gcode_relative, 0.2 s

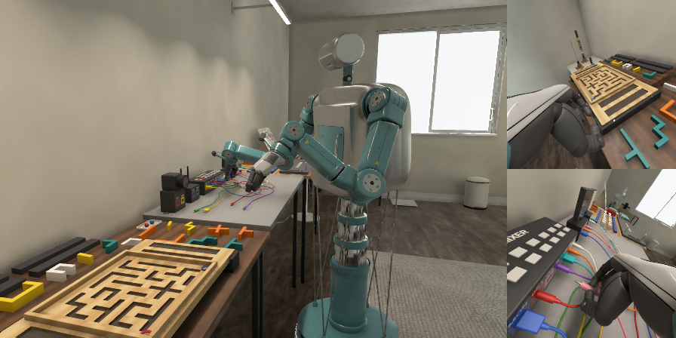R 406 -562 53, 21 -18 -96, -71 -71 -3, 0, tips 18 35 106, 19 55 108, 6 46 62. L 540 238 190, 32 -27 -91, -65 -76 0, 10, tips 17 -29 106, 17 -65 108, 7 -44 74. Base. Camera 845 1175 436, -31 -93 -18, -95 32 0

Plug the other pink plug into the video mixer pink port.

T1 G91 G1 X8.3 Y-12.1 Z-10.6 A1.1 B1.2 C-1.0 S0.0
T1 M100 (thumb) 0.9 1.3 -1.0
T1 M100 (index) 0.5 -0.9 -0.9
T2 G91 G1 X0.0 Y0.0 Z0.0 A0.0 B0.0 C0.0 S9.5
